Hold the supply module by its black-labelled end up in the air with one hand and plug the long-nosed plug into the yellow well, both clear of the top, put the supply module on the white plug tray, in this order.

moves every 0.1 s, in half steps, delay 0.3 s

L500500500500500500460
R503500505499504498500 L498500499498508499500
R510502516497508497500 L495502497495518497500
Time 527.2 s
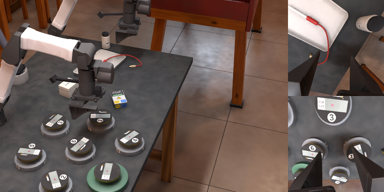C536 R439754569497600501522499598075 L471756713498600500522501598075

R519504532496516493500 L492502494488534495500
R529506554493526488500 L488502487483552492500
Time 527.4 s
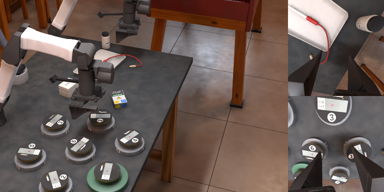C536 R439754569497600501522499598075 L471756713499600500522501597056

R536508565491534484500 L487502481481562491500
R540508572489538480500 L484504477478566489500
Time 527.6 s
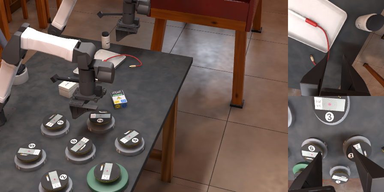C536 R440754571499600500526500597075 L471757713499600498530503595035

R542508572489538480500 L484504479478564489500
R541508570489538480500 L483504482478564489500
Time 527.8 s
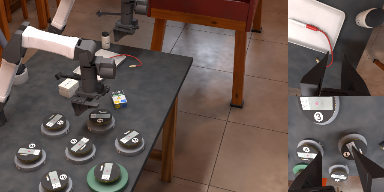C536 R443755576503600498535501594075 L469757712500600492547507588035

R541508568489538480500 L483504482478566489500
R542508572489538480500 L482504480478566489500
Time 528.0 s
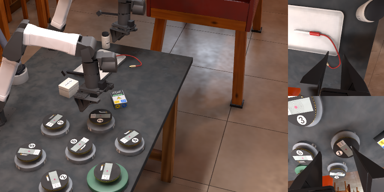C536 R447756584508599493547502588075 L468758709501599484566511574035

R541508574489538482500 L482504480478566489500
R542510574489538482500 L482504480478566487500
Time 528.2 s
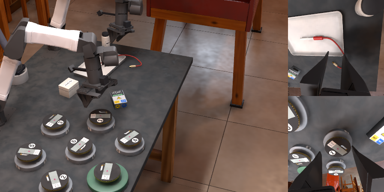C536 R452757590514598488558501581075 L466758708499597477580514558035

R542510572489540480500 L482502480478566487500
R540510572489538480500 L482502480478564489500
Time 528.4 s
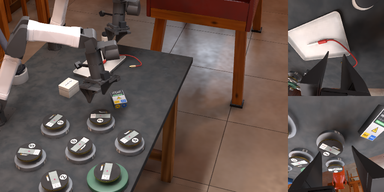C536 R456757597518597483568500573075 L464759706496596471592515537035

R538510573489538482500 L483502482478566489500
R538512573489538482500 L481504482478566489500
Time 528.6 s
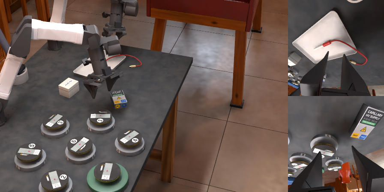C536 R460758604521595477577498563075 L462759705492594465598513515035

R535516567490536484500 L480510479481562491500
R531520562490534484500 L480522480483554492500
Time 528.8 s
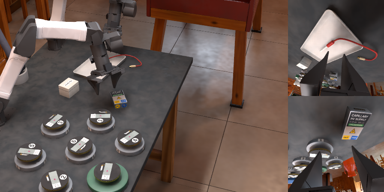C536 R464759611524592470585495553075 L461759703488591461599510493035

R522522544491526490500 L484532486488536495500
R511520526494516493500 L489540490494518500500
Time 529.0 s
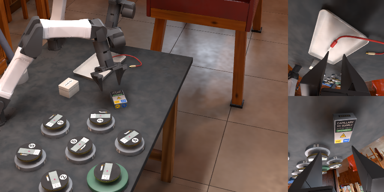C536 R468760618526590464591491541075 L459760701482589458595505470035

R504516514 L494536493
hold
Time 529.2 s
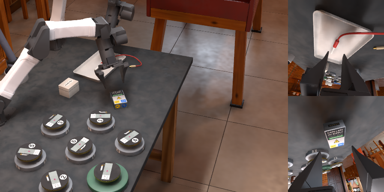C536 R471762624526587458594487531075 L458762700477587457589501454035

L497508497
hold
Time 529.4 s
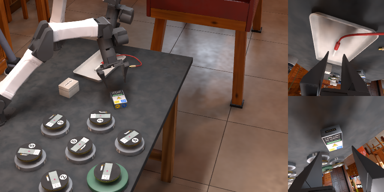C536 R472764626526586456595485527075 L457766699476587457587500450035

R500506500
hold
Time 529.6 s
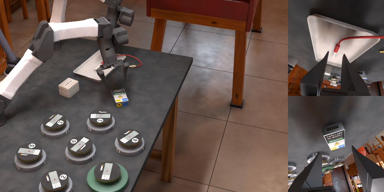C536 R472764626526586456595485527075 L457767699475587457587500450035

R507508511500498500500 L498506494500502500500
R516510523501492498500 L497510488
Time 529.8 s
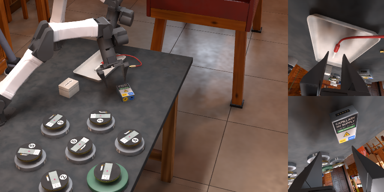C536 R472764626526586456595485527075 L457767699475587457587500450035

R529514538503486495500 L493518481498504501500
R534518551506482492500 L491524475498504501500
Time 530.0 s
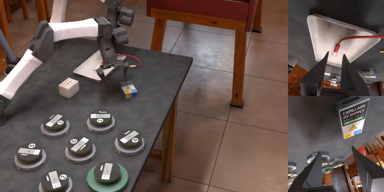C536 R472764626526586456595485527075 L457767699475587457587500450035

R531526548506484492500 L491528475501504502500
R518536528505490495500 L493528483
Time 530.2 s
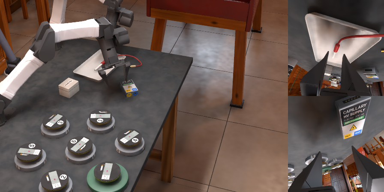C536 R474765629528586457594484530075 L456768698475587457586500449035

R509544512 L495530491
R503550503501498502500 L495530495
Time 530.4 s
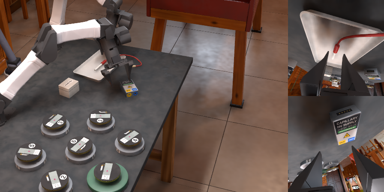C536 R478767633533586461592481535075 L456771695475587457585499448035

R499540504 L497526497
R499532504 L497520497
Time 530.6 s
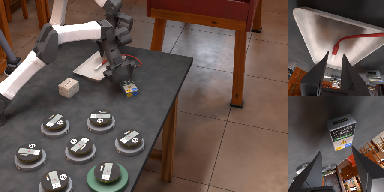C536 R479770635536586463590478537075 L455773694474587457585500447035

R494532502 L498514499
R494534502
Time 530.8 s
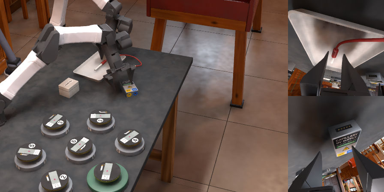C536 R480774635535586463590479537075 L455776693474587457585500447035

hold
hold
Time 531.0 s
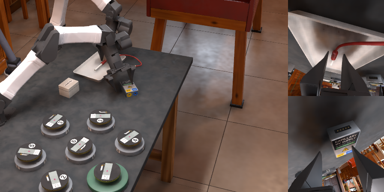C536 R480774635537585464590477537075 L455777693474587457585500447035

R496502501499500502500
R501478504500500500500
R508478514502498499500
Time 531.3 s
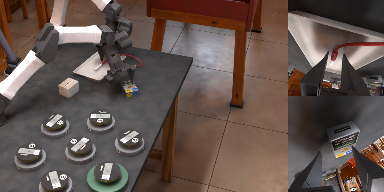C536 R480774636537585464590476537075 L455777693474587457585500447035

R515492531503494497500
R513510540503494497500
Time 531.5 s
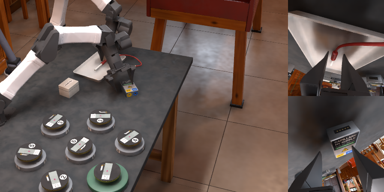C536 R480773636538585464590476537075 L455777693474587457585500447035

R510518539504494499500
R507524525
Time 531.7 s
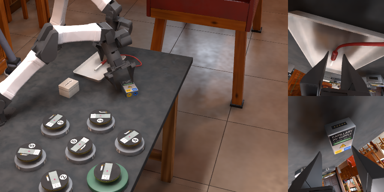C536 R481770637538585464590476537075 L455777693474587457585500447035

R503528512
R499526502
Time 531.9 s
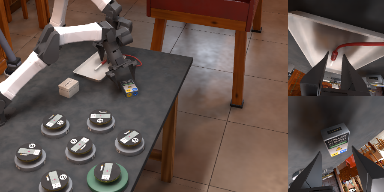C536 R482771640540585466588474539075 L455777693474587457585500447035

R498526501
hold
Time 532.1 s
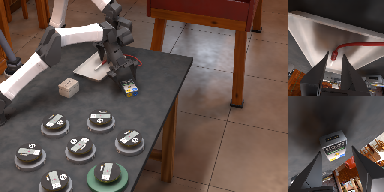C536 R483773643540585468588474540075 L455777693474587457585500447035

hold
R498508507 L494508500
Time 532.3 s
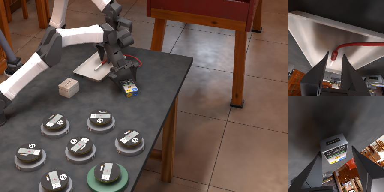C536 R484775643541585468588473540075 L455777693474587457585500447035

R498508507500498500460 L492508500500500500465
R498506507500500500460
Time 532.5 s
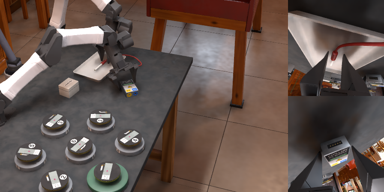C536 R483776643541585467588473540075 L455777693474587457585500447035

R497508505500500500460
R499508502501500502490
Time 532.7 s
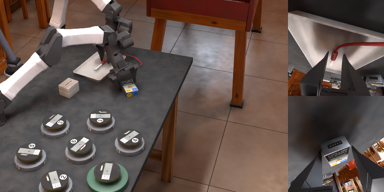C536 R483776643541585467588474540075 L455777693475587457585499447035

R498520501499500504490
R494510502499498504490 L490502501
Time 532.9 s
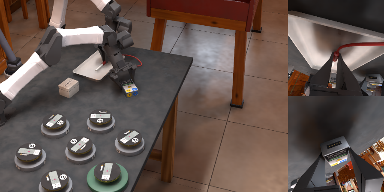C536 R483775644541585467587473540058 L455777693475587457585498447013

R492498492501498502490 L490496501
R480480489501492502500 L492486502
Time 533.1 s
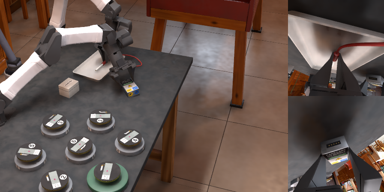C536 R483775644542585468587473540057 L455777693475587457585498447013

R471460477503484503500 L494472502
R466438472506474500500 L501460498499502498500
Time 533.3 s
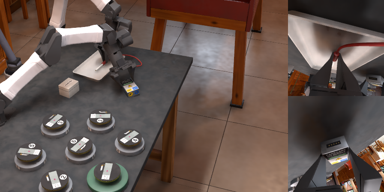C536 R483775643542585468587473540056 L455777693475587457585499447013

R469418475510464491500 L507454496496500493500
R472412489515452486500 L509456494495500489500
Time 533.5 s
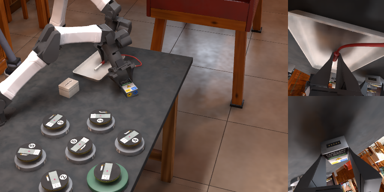C536 R481774642541586469586475543056 L454776694473587458585501447013

R472418503516442483500 L508458492492502486500
R471432514517436485500 L513458494491500482500
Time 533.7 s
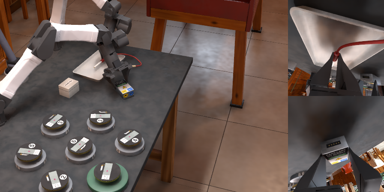C536 R476772639540588474583478551056 L454772694474587457585500447013

R466442521517432487500 L512460493488500478500
R463448524519430487500 L513460494487500476500
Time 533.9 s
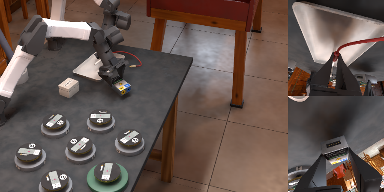C536 R471766638545588486572474564056 L455769693477587456585495447013

R463448524519432485500 L514464496488500478500
R463446524521432484500 L517464495488500478500
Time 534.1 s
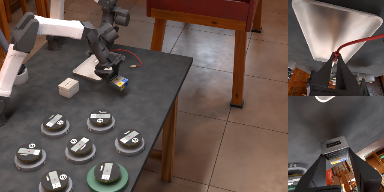C536 R467762639547588501556470577056 L456765693483587453584488448013

R463440524521432484500 L517464493487500476500
R461438525523430484500 L517462493487500476500
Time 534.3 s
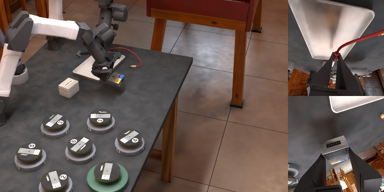C536 R461761641545588517536465587056 L457761692489586450583480448013

R462440527523430486500 L516462491487500476500
R460446527523430486500 L516462491487500476500
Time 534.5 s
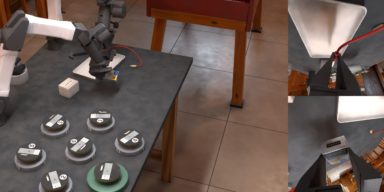C536 R456758643540586531515460591056 L459758692495584447582473449013

R457446526522430488500 L514464490487502476500
R457444524524430487500 L509470487489502480500
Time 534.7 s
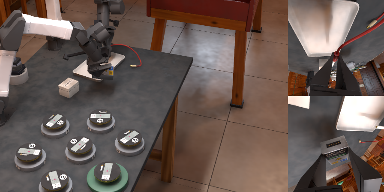C536 R451755645533583545493455589056 L460755691501583444580465451013

R458444522524432487500 L504476482490500484500
R458450520522436490500 L500482477
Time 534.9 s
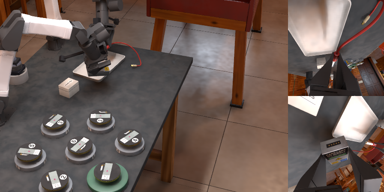C536 R445753646521581555472451582056 L461751690507580440577458452013

R465458518519446493500 L495488472496500493500
R476466517517460493500 L494492477
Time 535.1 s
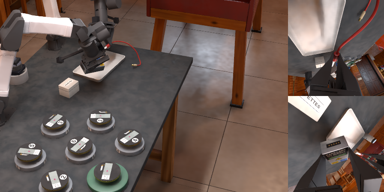C536 R440750648508577563453447571056 L462749689511578438574452453013

R482470517515472494500 L496494485
R490474515 L501494489
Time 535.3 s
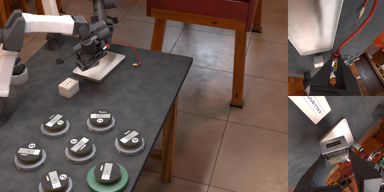C536 R436747649496574567439445557056 L461748687512577437574450454013

R498476515510494497500
R501480512 L503494497
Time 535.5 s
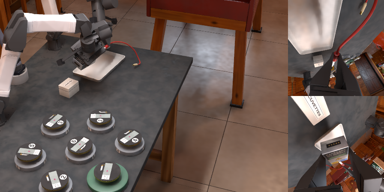C536 R433746649488572568432444547056 L460748685513576437573450454013

hold
hold
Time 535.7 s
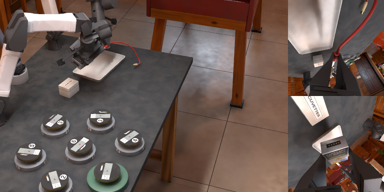C536 R432745650486572568430444545056 L460748685513576437573450454013

hold
hold
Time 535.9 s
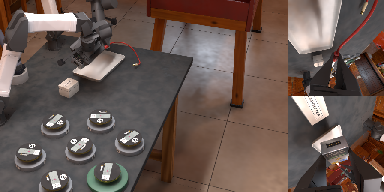C536 R433745649486572568430445545056 L460748685513576437573450454013

hold
hold
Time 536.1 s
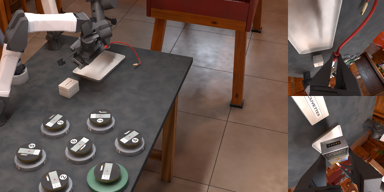C536 R433745650486572568430445545056 L460748685513576436573450454013

hold
hold
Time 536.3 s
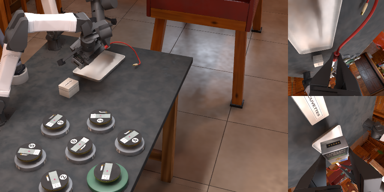C536 R433745650486572568430445545056 L460748685513576436573450454013

L502496491499504496500
L498500486497506497500
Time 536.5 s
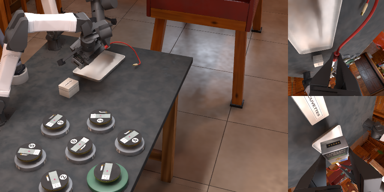C536 R433745650486572568430445545056 L460748685513576436573450454013

L495502483497510497500
L493504481498510499500
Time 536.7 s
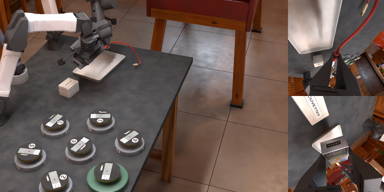C536 R433745650486572568430445545056 L460748684513576436573450454013

L495504481498510499500
L496502485498508499500
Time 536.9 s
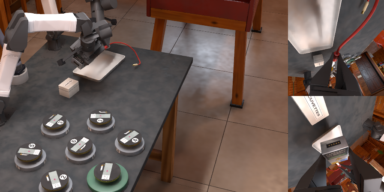C536 R433745650486572568430445545056 L459748683511576436572449453013

hold
L500500494
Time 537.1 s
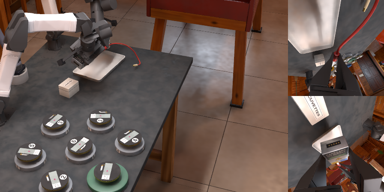C536 R433745650486572568430445545056 L458749682509576435571449451013

hold
hold
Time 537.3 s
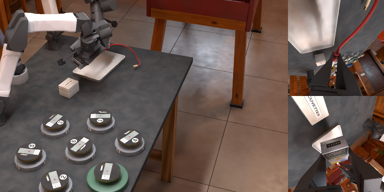C536 R433745650486572568430445545056 L458749681508575435570449450013

hold
hold
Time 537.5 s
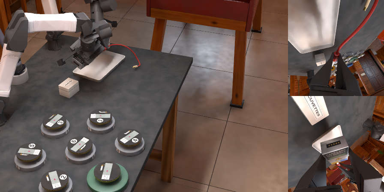C536 R433745650486572568430445545056 L458749681508575435569449450013

hold
hold
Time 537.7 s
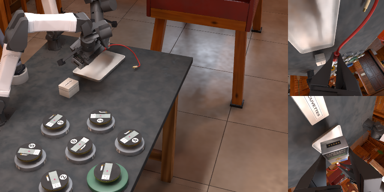C536 R433745650486572568430445545056 L458749681508575435569449450013

hold
hold
